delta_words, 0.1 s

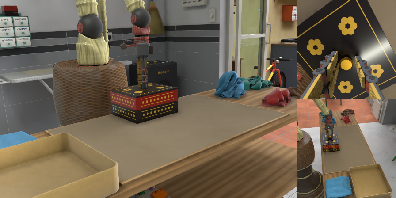R -33 249 1310, 0 100 1, 14 1 -99, 36. Base. Camera 398, -1 24 97, 100 4 0

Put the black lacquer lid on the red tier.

R up 13 near 1 tipaway 0 open 34
